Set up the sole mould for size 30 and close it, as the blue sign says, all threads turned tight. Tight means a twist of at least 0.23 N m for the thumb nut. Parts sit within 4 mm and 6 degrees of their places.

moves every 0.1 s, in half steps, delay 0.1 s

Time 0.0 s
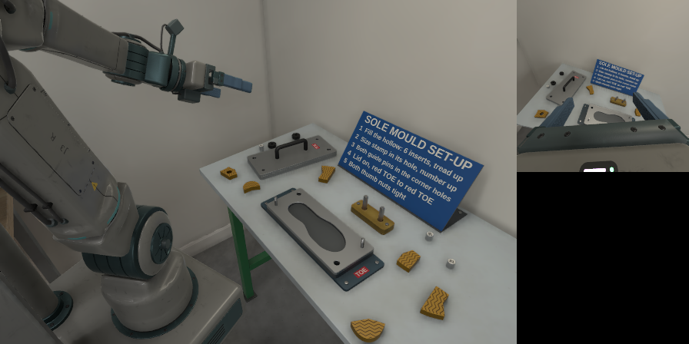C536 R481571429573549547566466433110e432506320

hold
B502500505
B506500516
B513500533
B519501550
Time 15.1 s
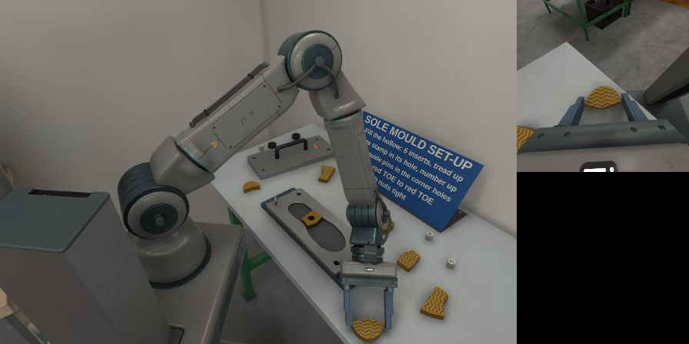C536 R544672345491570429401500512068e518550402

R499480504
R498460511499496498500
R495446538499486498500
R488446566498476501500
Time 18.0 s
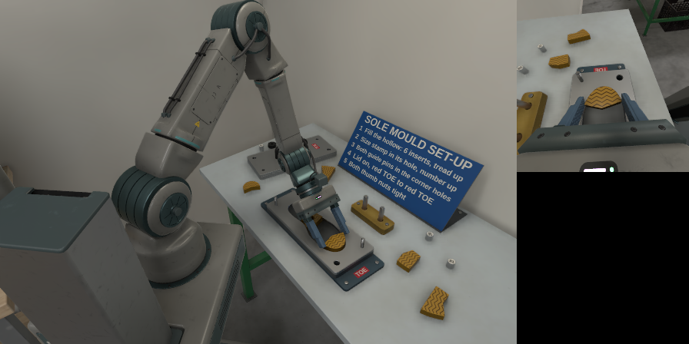C536 R536666399539569439416500446068e488541431

hold
hold
R499500498500500500510
hold
hold
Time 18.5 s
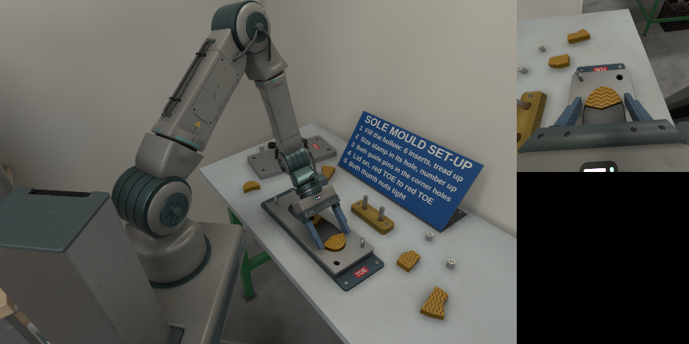C536 R536666399539569439416500446078e488541432

hold
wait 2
R502480499
R505458496500498500509
R522442479500492500500
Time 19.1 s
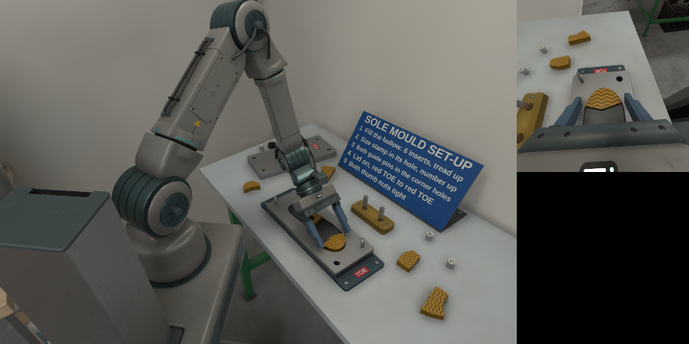C536 R536664399539569439416500446078e487540431

R545440460499488498500
R565454444497484499500
R575472437497480499500
R580486433497478499500
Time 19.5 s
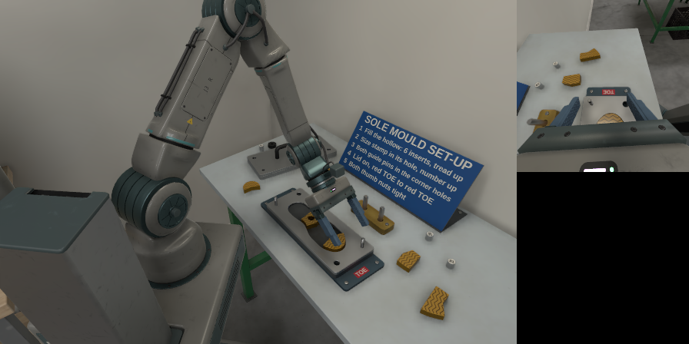C536 R545653392544568442420500439087e486531422

R579494431499478496500e537508478
R579500431499480496500
R579502431499480498500
R580508433497478499500
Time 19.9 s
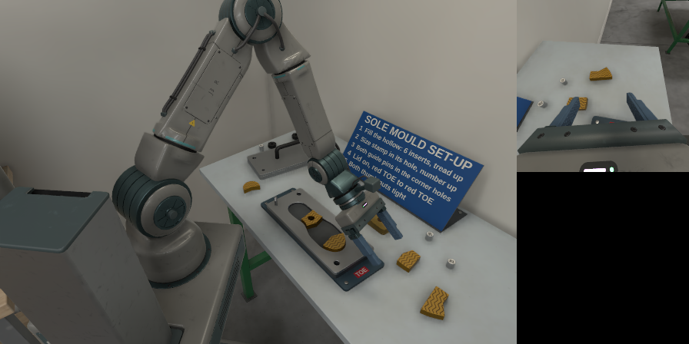C536 R564652375555567449432500427087e493533417

R576516434499478496500
R569530443499482496500
R556540454499486498500
R535542472499490498500
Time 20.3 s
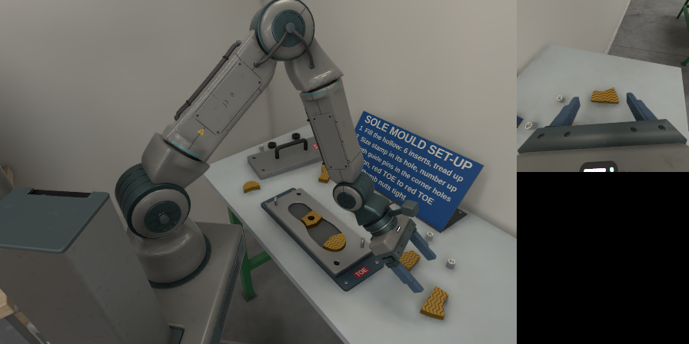C536 R579656362562565456443500418087e507537406

R516536486501494497500
R507526495
R502516499
R500508500
